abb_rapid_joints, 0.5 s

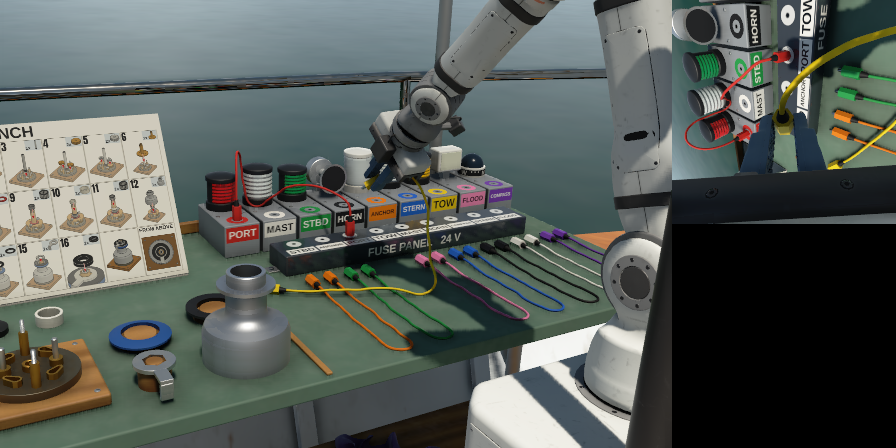R joints -8 13 123 -32 3 -58, 611 67 1040, 65 6 -75, -75 -9 -66, 16. Torso joints 497. Camera -517 771 1429, 82 -46 -34, -48 -88 3
MoveAbsJ [-7.7,12.7,123.5,-31.6,3.3,-57.8], vmax, fine, tool0;
g_MoveTo 16.4;
Set_torso [497.4];

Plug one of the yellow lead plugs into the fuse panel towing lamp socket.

MoveAbsJ [-7.2,17.2,118.0,-71.2,14.5,-60.5], vmax, fine, tool0;
g_MoveTo 0.4;
